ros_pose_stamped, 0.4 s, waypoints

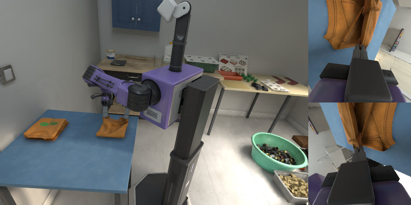R 321 74 867, -37 64 -67, 42 -53 -74, 2. L 432 155 867, -54 51 -67, -41 53 74, 4. Base. Camera -340 713 1507, 50 -72 -49, -79 -61 9
right_pose: {position: {x: 0.3215, y: 0.0738, z: 0.8675}, orientation: {x: -0.870, y: -0.281, z: 0.087, w: 0.396}}
right_gripper: {position: 0.0022}
left_pose: {position: {x: 0.4320, y: 0.1552, z: 0.8673}, orientation: {x: 0.317, y: -0.856, z: -0.367, w: 0.179}}
left_gripper: {position: 0.0038}
base: {forward: 0.0000, left: 0.0000, turn_left: 0.000}

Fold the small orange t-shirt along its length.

right_pose: {position: {x: 0.3307, y: 0.0619, z: 0.8448}, orientation: {x: -0.854, y: -0.272, z: 0.102, w: 0.432}}
right_gripper: {position: 0.0000}
left_pose: {position: {x: 0.4415, y: 0.1432, z: 0.8441}, orientation: {x: 0.316, y: -0.838, z: -0.402, w: 0.189}}
left_gripper: {position: 0.0056}
